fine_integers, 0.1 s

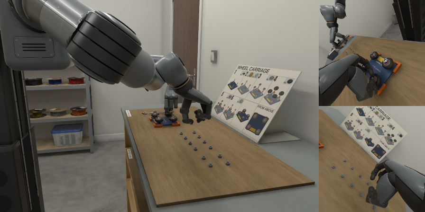R 510 -109 998, 0 0 -100, 98 19 0, 8, tips 17 29 108, 25 64 109, 6 43 75, -13 40 66. L 501 240 948, 0 0 -100, 29 96 0, 2, tips 18 -32 108, 25 -57 110, 6 -45 64, -14 -42 57. Base. Camera 243 -835 1243, 19 95 -23, 98 -19 0
50978,-10932,99840,-19942,-24256,49,831,1729,2876,10789,2547,6366,10915,560,4347,7462,-1312,4029,6640,50143,23958,94769,4548,31058,-31,209,1839,-3226,10769,2481,-5693,10979,560,-4477,6368,-1350,-4229,5674,0,0,0

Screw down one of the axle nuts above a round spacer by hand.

51021,-10983,99824,-19941,-24252,50,858,1659,2806,10795,2491,6378,10910,560,4348,7474,-1315,4028,6651,50189,23867,94853,4362,31085,-32,511,1839,-2975,10768,2482,-5946,10976,560,-4433,6394,-1340,-4233,5665,-1,0,0
